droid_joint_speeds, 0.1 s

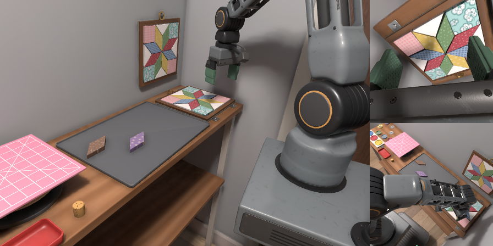R joints 39 16 111 0 53 -11, 378 -259 130, -1 0 -100, 47 88 0, 94. Torso joints 489. Camera 140 590 409, 34 -81 -47, -90 -43 7

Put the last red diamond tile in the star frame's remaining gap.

[0.11, -0.11, 0.16, -0.01, -0.08, -0.98, 0.00, 0.000]
